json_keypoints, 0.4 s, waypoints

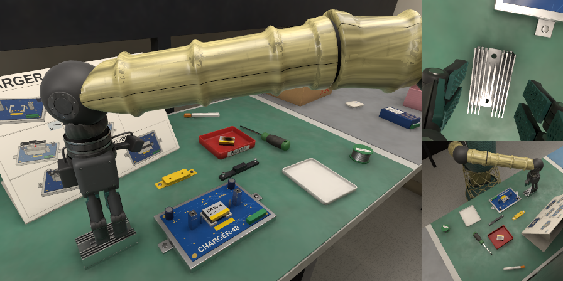R 722 196 77, 0 1 -100, -99 -10 0, 66. Base. Camera 341 163 440, 79 -34 -51, -38 -92 3
{"arm": {"points": [721.9, 195.8, 197.4, 765.1, 200.7, 77.6, 679.2, 192.1, 77.3]}, "base": [0.0, 0.0, 0.000]}

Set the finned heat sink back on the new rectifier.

{"arm": {"points": [722.5, 203.6, 196.7, 764.6, 214.7, 76.9, 680.6, 194.9, 76.6]}}
